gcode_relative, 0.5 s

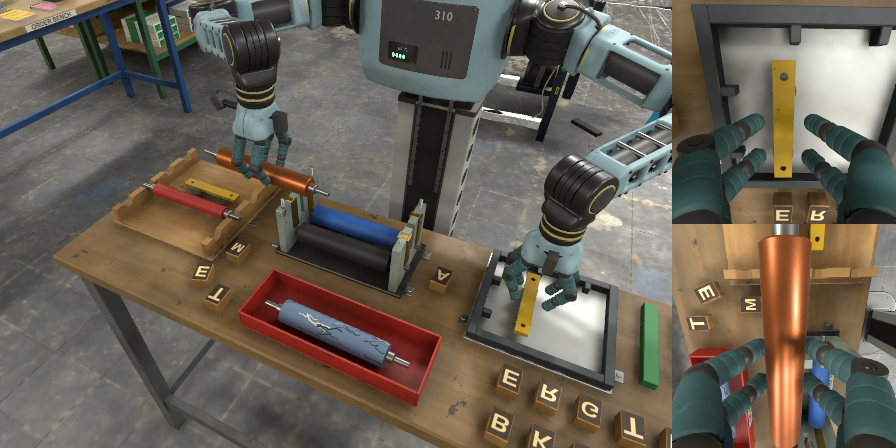R 504 -151 1005, 0 -4 -100, -100 -1 0, 28, tips 19 -21 130, 19 23 131, -19 23 131, -19 -22 131. L 451 342 879, 0 0 -100, -2 100 0, 34, tips 19 25 131, 19 -25 131, -19 -25 131, -19 25 131. Base. Camera 1025 273 1469, -65 -35 -67, -46 89 -1

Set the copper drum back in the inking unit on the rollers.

T1 G91 G1 X-33.7 Y101.5 Z-3.7 A-0.9 B0.0 C0.1 S13.4
T2 G91 G1 X0.0 Y0.7 Z-0.3
